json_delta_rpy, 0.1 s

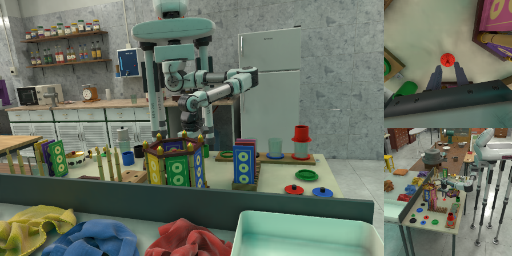R 612 61 53, 0 0 -100, 77 -63 0, 30. Base. Camera 1581 83 416, -97 -2 -24, 0 100 -8

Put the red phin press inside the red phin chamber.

{"arm": {"position": {"x": -0.1, "y": 0.1, "z": -4.9}, "grip": 0.07}}
